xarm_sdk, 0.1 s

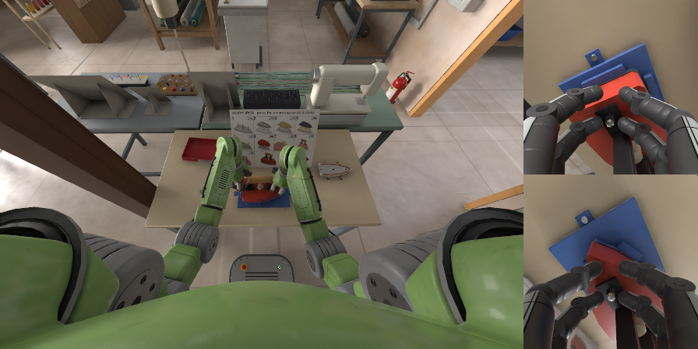R 448 -78 92, 6 10 -99, -89 46 0, 15, tips 18 -16 147, 18 16 146, -18 16 146, -18 -16 147. L 461 88 90, -6 -10 -99, 89 -45 -1, 15, tips 18 15 147, 18 -16 146, -18 -16 146, -18 16 146. Base. Head 0 60. Camera 100 0 815, 50 0 -87, 0 -100 0
right.set_servo_cartesian([447.7, -77.9, 91.6, -179.7, 6.6, -117.2])
right.set_gripper_position(104)
right.move_thumb(18.4, -15.5, 146.8)
right.move_index(18.4, 15.9, 146.4)
right.move_middle(-18.4, 15.9, 146.4)
right.move_ring(-18.4, -15.8, 146.5)
left.set_servo_cartesian([461.4, 87.7, 90.2, -179.5, 6.5, 63.0])
left.set_gripper_position(101)
left.move_thumb(18.4, 15.3, 146.8)
left.move_index(18.4, -15.7, 146.4)
left.move_middle(-18.4, -15.9, 146.2)
left.move_ring(-18.4, 16.0, 146.5)
base.move(0.0, 0.0, 0.0)
head.move(0.0, 60.1)

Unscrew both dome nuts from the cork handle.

right.set_servo_cartesian([442.2, -73.2, 89.5, -180.0, 6.4, -140.2])
right.set_gripper_position(105)
right.move_thumb(18.4, -15.2, 146.5)
right.move_index(18.4, 15.2, 146.4)
right.move_middle(-18.4, 15.9, 146.5)
left.set_servo_cartesian([467.0, 83.5, 89.2, -179.9, 6.5, 39.7])
left.set_gripper_position(102)
left.move_thumb(18.4, 14.7, 146.8)
left.move_index(18.4, -15.4, 146.5)
left.move_middle(-18.4, -16.2, 146.2)
left.move_ring(-18.4, 15.9, 146.8)
base.move(-0.2, -0.2, 0.0)
head.move(0.1, 60.0)
